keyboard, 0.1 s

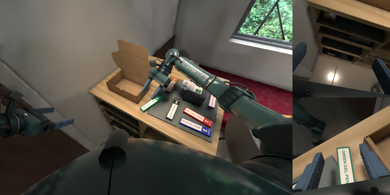R 11 428 386, -55 70 -45, -64 -1 77, 60. L -351 397 237, 31 71 64, 90 0 -44, 110. Base. Head -12 50. Camera 541, 0 77 64, 100 0 0

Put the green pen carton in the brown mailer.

R> f4 s1
